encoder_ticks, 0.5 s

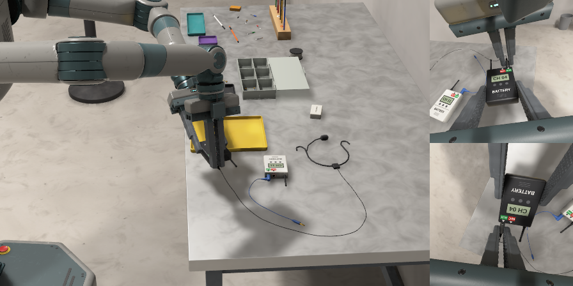R joints 105 25 -118 77 -87 82 -69, 738 -255 111, 9 -29 -95, 88 47 -5, 9. L joints 78 17 -88 90 -118 36 21, 715 -168 109, 39 -72 -58, -88 -48 0, 61. Torso joints 705. Camera 861 -1751 1086, -7 85 -52, 100 8 -1
3245,2332,708,2929,1058,2976,1265,9,2941,2236,1046,3069,709,2454,2281,61,705

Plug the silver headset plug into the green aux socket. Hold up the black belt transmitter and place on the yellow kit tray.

3245,2330,712,2934,1063,2976,1268,0,2939,2233,1048,3067,698,2452,2289,51,705
